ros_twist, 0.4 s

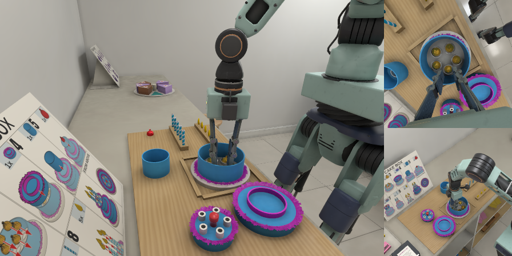R 472 57 75, 0 0 -100, -95 32 0, 28. Base. Camera 708 508 383, -29 -87 -40, -95 31 2

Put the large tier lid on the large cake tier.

twist: {linear: {x: 0.001, y: -0.001, z: 0.054}, angular: {x: 0.00, y: 0.00, z: 0.00}}
gripper: {position: 0.028}
cmd_vel: {linear: {x: 0.000, y: 0.000}, angular: {z: 0.000}}
